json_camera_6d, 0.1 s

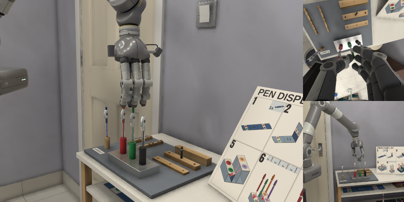R -55 -6 777, 4 100 3, 41 1 -91, 3, tips 0 -12 177, 30 6 178, 0 14 180, -30 6 178. Base. Camera 1118, 3 -98 -19
{"arm": {"position": [-0.055, -0.006, 0.777], "rotation": [0.912, -0.051, 0.408, 0.409, 0.011, -0.913], "gripper": 0.003, "thumb": [0.000, -0.012, 0.177], "index": [0.030, 0.006, 0.178], "middle": [0.000, 0.014, 0.180], "ring": [-0.030, 0.006, 0.178]}, "base": [0.000, 0.000, 0.000]}

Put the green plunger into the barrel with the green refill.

{"arm": {"position": [-0.056, 0.009, 0.780], "rotation": [0.911, -0.052, 0.408, 0.409, 0.010, -0.912], "gripper": 0.000, "thumb": [0.000, -0.008, 0.175], "index": [0.030, 0.006, 0.178], "middle": [0.000, 0.008, 0.178], "ring": [-0.030, 0.006, 0.178]}, "base": [0.000, 0.000, 0.000]}
